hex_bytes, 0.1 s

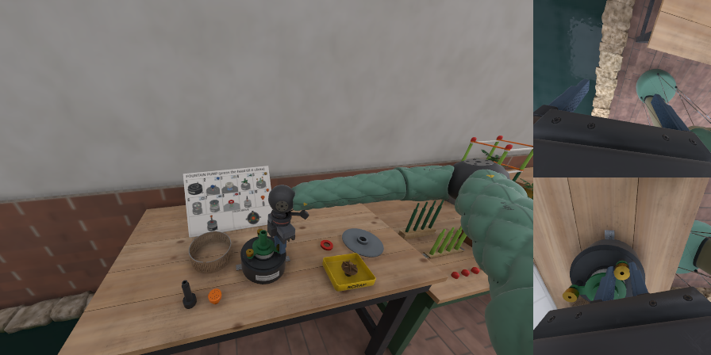R 50 530 505, 0 100 0, 45 0 -89, 25. L -632 301 106, 0 100 0, 98 0 21, 110. Base. Camera 644, 0 44 90, 100 0 0

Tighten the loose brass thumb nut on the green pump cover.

80080080080080080FACF800800800800800800000800800800
